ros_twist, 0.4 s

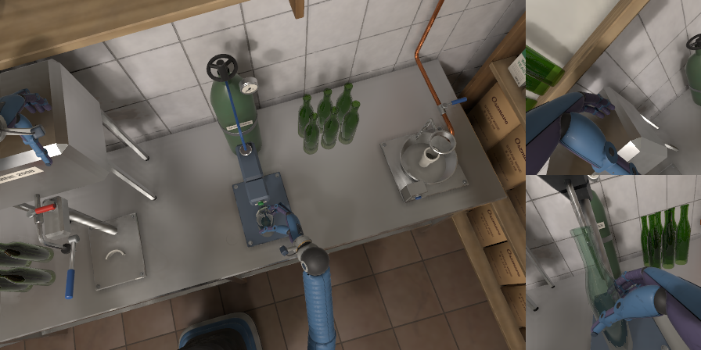R 520 -444 164, 41 74 -53, 88 -48 0, 59, tips 15 8 145, 23 83 143, 5 82 142, -11 79 138. L 730 -37 729, 0 0 -100, -100 0 0, 116, tips 15 27 139, 23 -111 142, 6 -111 142, -11 -111 137. Camera 246 -470 1459, 33 -1 -95, -26 -96 -8

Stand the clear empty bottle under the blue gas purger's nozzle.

right_twist: {linear: {x: 0.032, y: -0.010, z: -0.009}, angular: {x: -0.05, y: -0.07, z: 0.00}}
right_gripper: {position: 0.044}
right_thumb: {thumb_x: 0.000, thumb_y: 0.000, thumb_z: 0.000}
right_index: {index_x: 0.000, index_y: 0.000, index_z: 0.000}
right_middle: {middle_x: 0.000, middle_y: 0.000, middle_z: 0.000}
right_ring: {ring_x: 0.000, ring_y: 0.000, ring_z: 0.000}
left_twist: {linear: {x: -0.001, y: 0.001, z: 0.000}, angular: {x: 0.00, y: 0.00, z: 0.00}}
left_gripper: {position: 0.116}
left_thumb: {thumb_x: 0.000, thumb_y: 0.000, thumb_z: 0.000}
left_index: {index_x: 0.000, index_y: 0.000, index_z: 0.000}
left_middle: {middle_x: 0.000, middle_y: 0.000, middle_z: 0.000}
left_ring: {ring_x: 0.000, ring_y: 0.000, ring_z: 0.000}
